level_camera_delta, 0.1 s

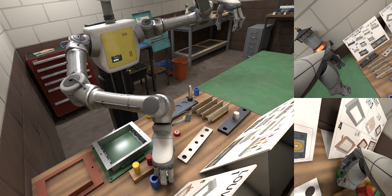R 7 516 326, 0 100 0, -18 0 -98, 27, tips 15 27 134, 26 70 135, 6 70 135, -10 44 71. L 358 171 815, 0 100 0, -59 0 81, 66, tips 12 -10 134, 25 -92 136, 6 -92 136, -11 -44 71. Base. Camera 534, -7 53 85, 99 13 0

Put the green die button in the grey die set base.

R501494501500499500483t501515496i499494498m500491497r500500497 L500500500500500500500t500500500i500500500m500500500r500500500 B500500500
